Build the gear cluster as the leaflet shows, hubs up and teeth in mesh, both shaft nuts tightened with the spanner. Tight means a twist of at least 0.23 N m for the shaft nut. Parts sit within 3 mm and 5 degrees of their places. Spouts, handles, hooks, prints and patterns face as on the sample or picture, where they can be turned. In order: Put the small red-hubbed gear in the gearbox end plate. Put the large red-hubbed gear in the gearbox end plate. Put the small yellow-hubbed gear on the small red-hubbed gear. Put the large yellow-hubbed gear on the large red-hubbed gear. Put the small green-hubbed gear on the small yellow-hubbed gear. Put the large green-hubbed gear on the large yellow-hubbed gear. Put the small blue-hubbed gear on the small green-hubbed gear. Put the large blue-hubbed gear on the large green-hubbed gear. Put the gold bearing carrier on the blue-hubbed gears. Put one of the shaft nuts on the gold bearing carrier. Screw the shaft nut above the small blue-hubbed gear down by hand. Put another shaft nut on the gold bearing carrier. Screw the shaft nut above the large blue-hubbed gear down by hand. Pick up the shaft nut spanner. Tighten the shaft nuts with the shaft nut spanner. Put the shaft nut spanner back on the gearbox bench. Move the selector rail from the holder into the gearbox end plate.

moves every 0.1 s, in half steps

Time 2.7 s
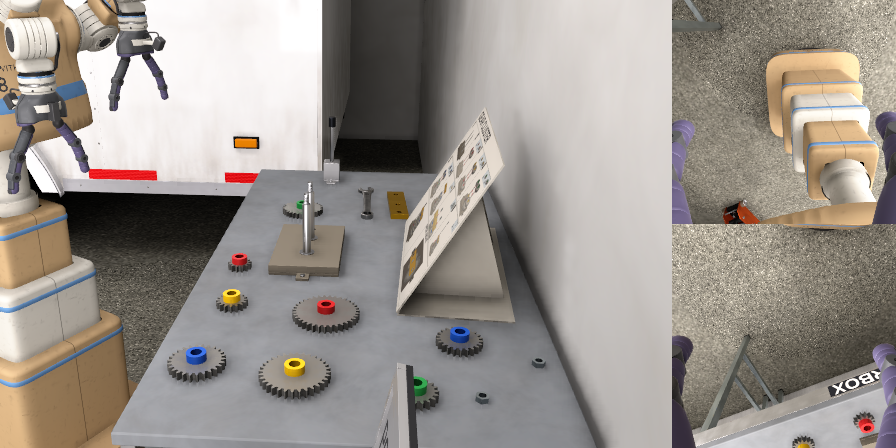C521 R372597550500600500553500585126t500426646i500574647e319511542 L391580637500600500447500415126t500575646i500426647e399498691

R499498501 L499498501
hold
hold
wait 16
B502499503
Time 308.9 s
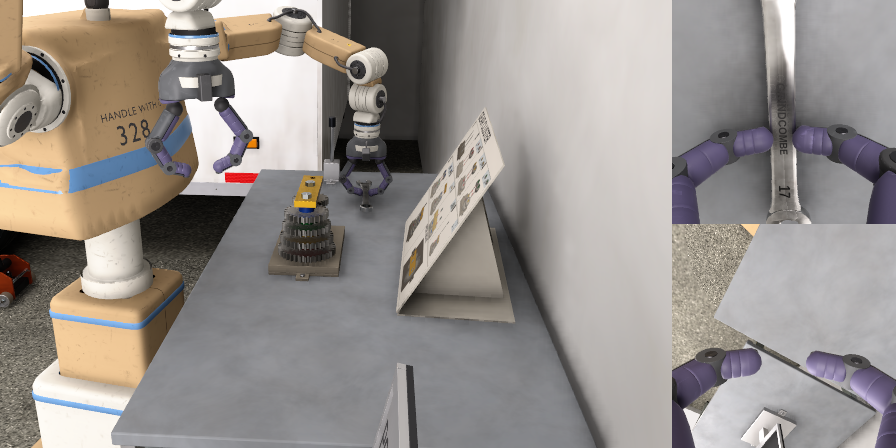C521 R455571467500600500590500544028t500477630i500522631e410494434 L516639647500600500400500501012t500514629i500485630e472546665

L497484494500512500500t500497499i500505497
L498472487500526500500
L498466479500542500500e505476494
L498470473500552500500
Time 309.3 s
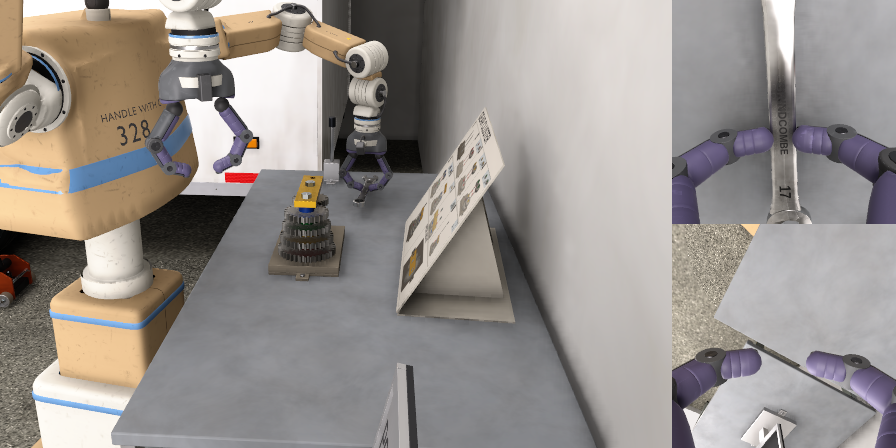C521 R455571468500600500590500544028t500477630i500522631e410494434 L516634644500600500403500524012t500514630i500485630e472543665

L498472468500556500500
L497474465500556500500
L496476463500556500500
L496478463500556500500
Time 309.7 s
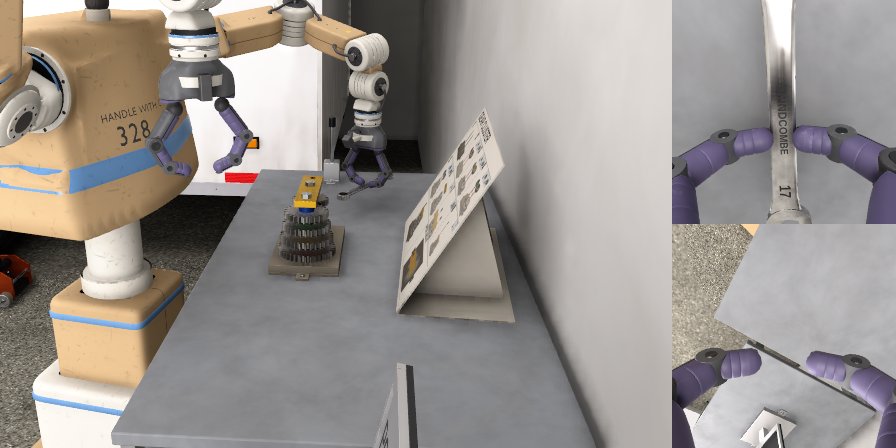C521 R455571468500600500590500544028t500477630i500522631e410494434 L516630637500600500421500561012t500514630i500485630e473540662

L496480463500556500500
L497480462500556500500
L497480462500556500500
L497480462500556500500e515482478
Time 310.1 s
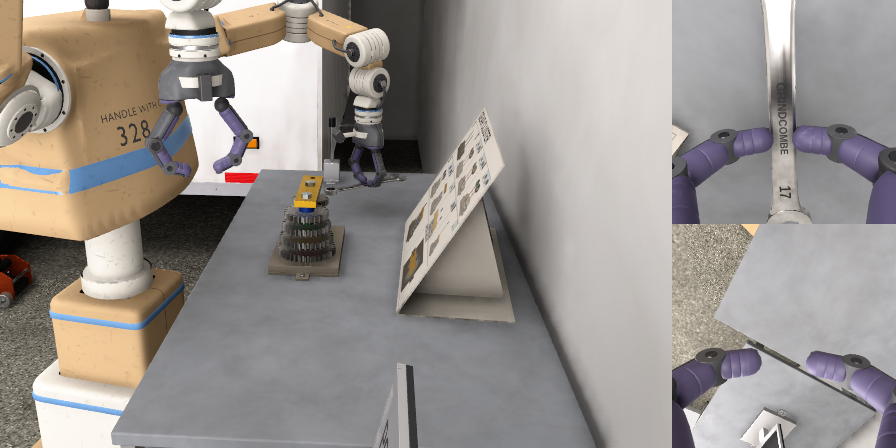C521 R455571467500600500590500544028t500477630i500522631e410494434 L516627629500600500452500588012t500514630i500485630e476538659

L497480462500556500500e516478474
L497480462499558501500
L497482462499556501500
L496482461500556500500
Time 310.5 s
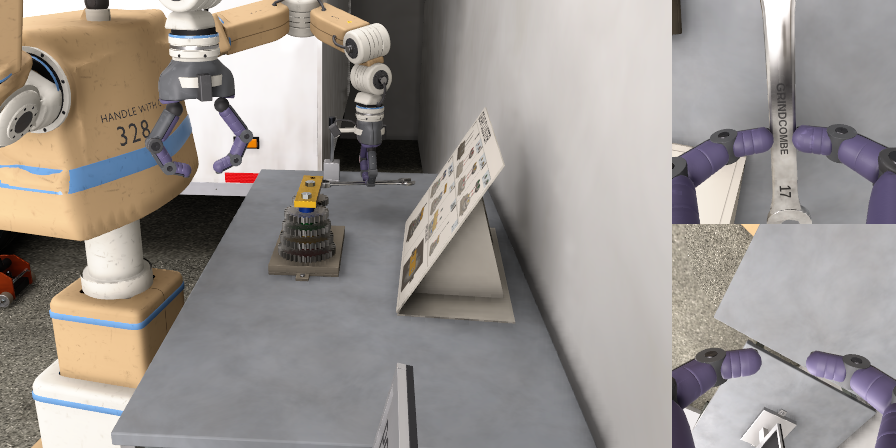C521 R455571467500600500590500544028t500477630i500522631e410494434 L516623622499600500491500600012t500514630i500485630e479534655

L496482461500556500500
L497482462499556499500
L497482462499556499500
L497482462500556500500
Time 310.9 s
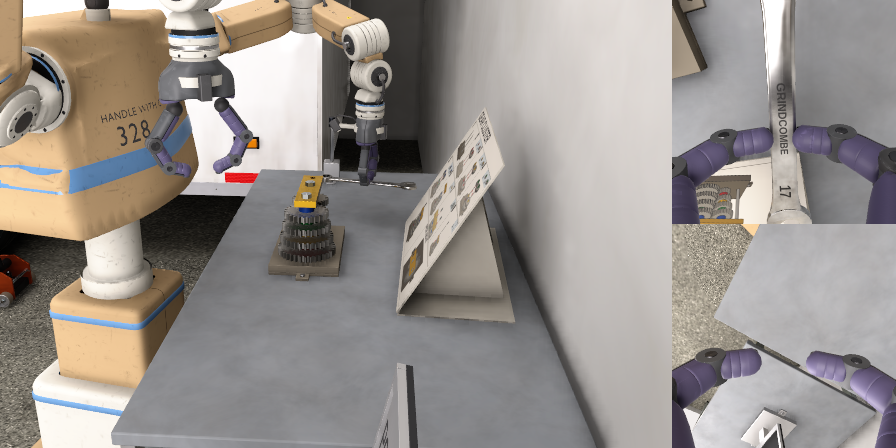C521 R455571467500600500590500544028t500477630i500522631e410494434 L516620614500600500532500595012t500514630i500485630e481532650

L496482461500558500500e513480468
L496482461500556500500e512478467
L497482462499556499500
L497484462500556500500
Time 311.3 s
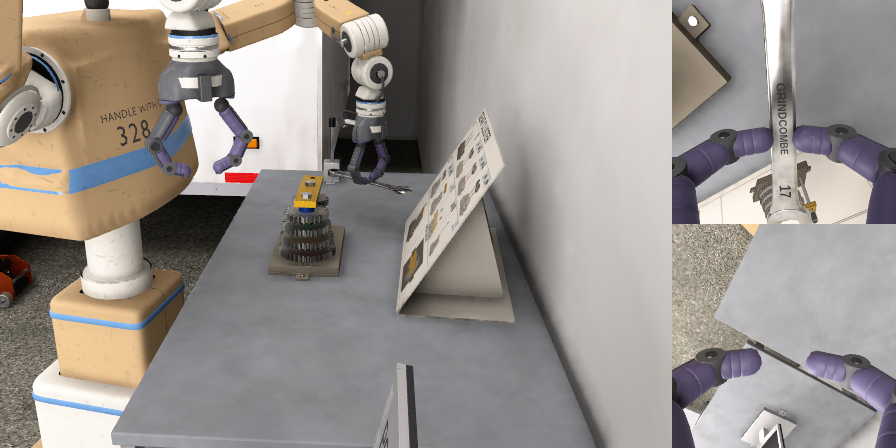C521 R455571467500600500590500544028t500477630i500522631e410494434 L516617605500600500568500574012t500514630i500485630e483528644

L497484462500556500500
L497484462500556500500
L497484462499556499500
L497484462499556499500
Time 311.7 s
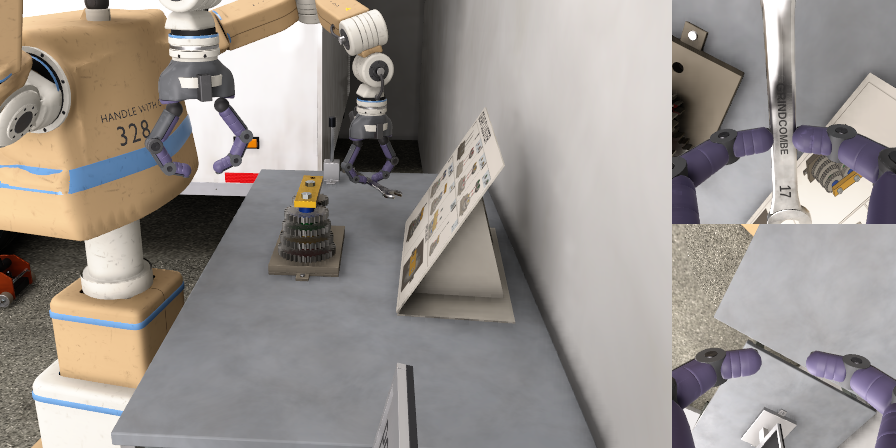C521 R455571467500600500590500544028t500477630i500522631e410494434 L516615597500600500592500540012t500514630i500485630e485525638

L497484462500558500500
L497484462500556500500e506480459
L496484461500556500500
L495484462500556500500
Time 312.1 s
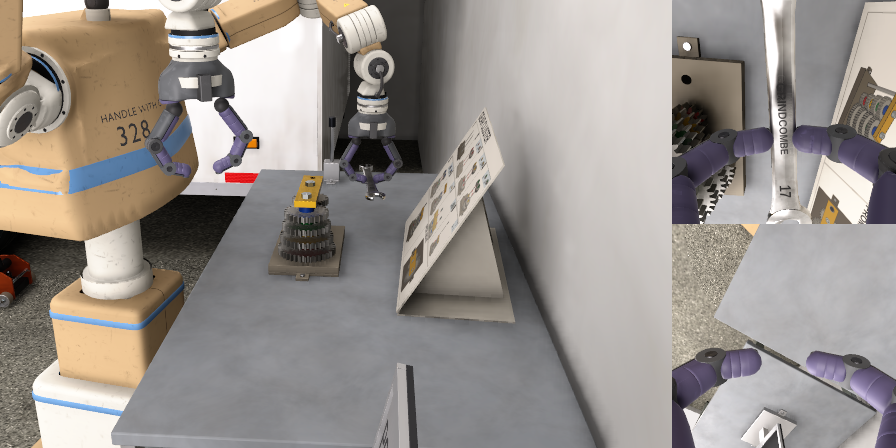C521 R455571467500600500590500544028t500477630i500522631e410494434 L516612589499600500600501500012t500514630i500485630e486521631

L496484463499556499500
L497484462499558499500
L497484462500558500500
L497486462500556500500
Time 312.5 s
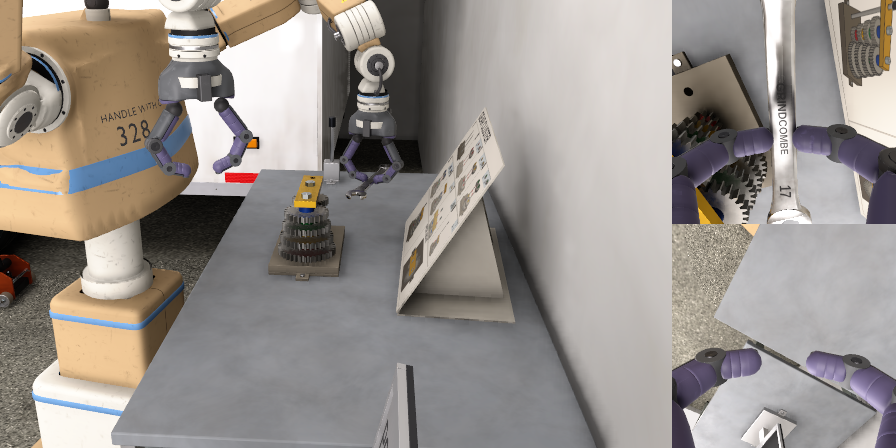C521 R455571467500600500590500544028t500477630i500522631e410494434 L516610581500600500591500459012t500514630i500485630e487518624

L496486463500556500500
L499484463499556499500
L497484462497556500500
L497486462500556500500
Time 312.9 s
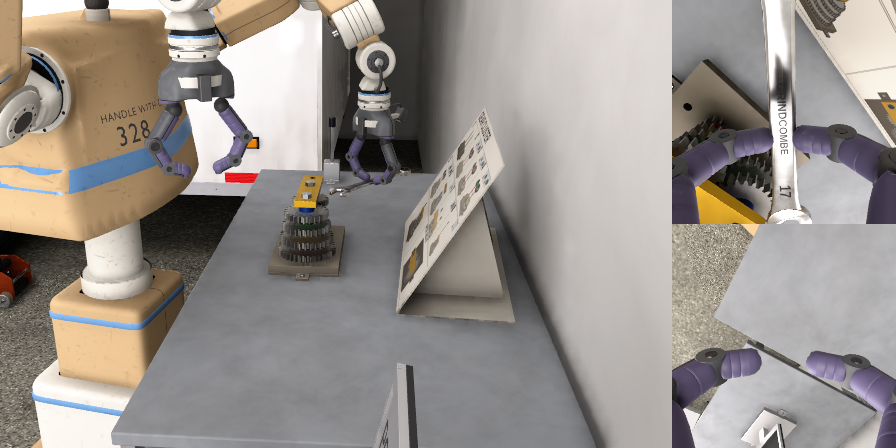C521 R455571467500600500590500544028t500477630i500522631e410494434 L516607573500600500567500426012t500514630i500485630e486516616

L496488463500558500500e501500458
L497488462499556499500
L496488463499556499500
L497488462500556500500
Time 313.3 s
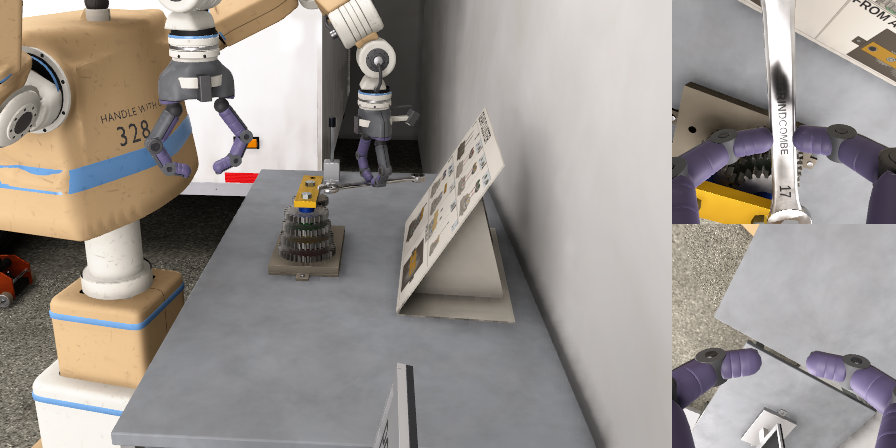C521 R455571467500600500590500544028t500477630i500522631e410494434 L516605565500600500531500405012t500514630i500485630e486515609

L497488462500556500500
L497488462500558500500
L497490462499558499500
L496494463499556499500e497508462
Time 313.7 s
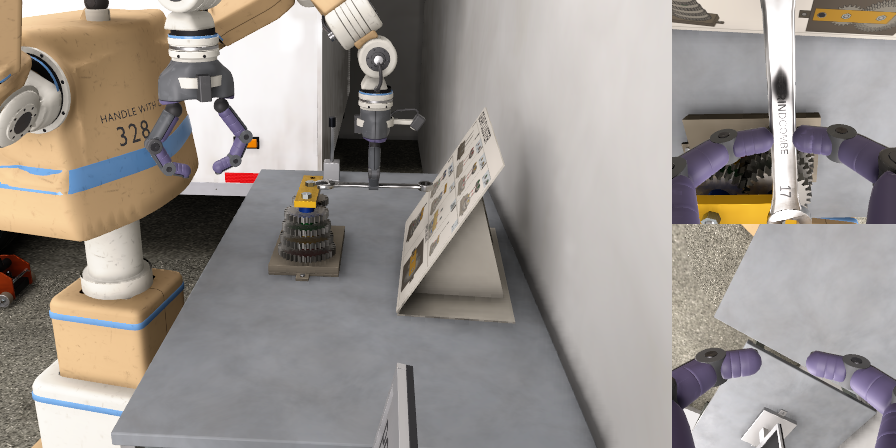C521 R455571467500600500590500544028t500477630i500522631e410494434 L516604556500600500490500401012t500514630i500485630e484513600

L497500465500556500500
L498508468499552501500
L498516479499538501500
L497518492499522499500
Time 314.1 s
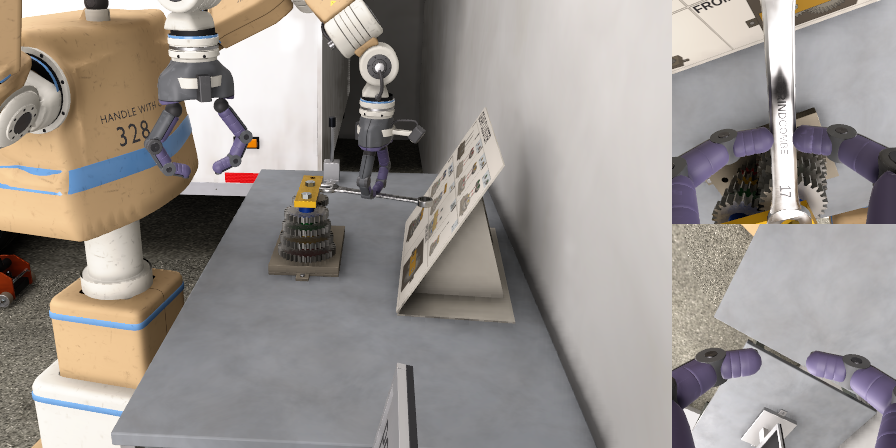C521 R455571467500600500590500544028t500477630i500522631e410494434 L515607550499600500459500409012t500514630i500485630e483515593

L496512499
hold
L497498503500500500500
hold
L499496501
